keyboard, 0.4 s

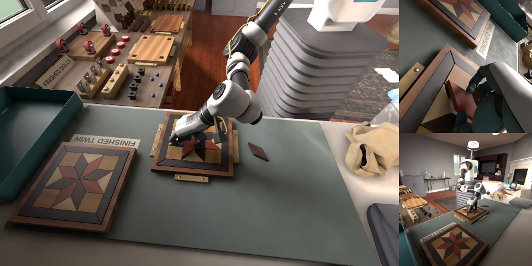R -28 496 350, 0 100 0, -100 0 8, 18, tips 17 24 107, 18 69 108, 6 45 63, -10 42 56, -22 41 51. Base. Camera 538, 1 77 64, 100 -1 0

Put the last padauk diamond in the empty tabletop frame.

> d1 f4 i1 e1 x16
